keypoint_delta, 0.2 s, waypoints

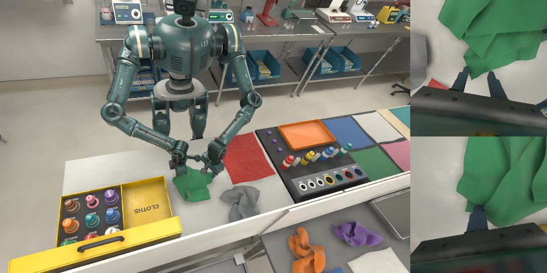R -14 947 517, -1 100 0, 34 0 -94, 0. L 142 928 523, 1 100 1, -69 0 73, 43. Base. Camera 961, 10 77 63, 99 -13 0

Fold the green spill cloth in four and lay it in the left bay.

R498504501500500501500500501 L497502505487501480509499508 B500499500
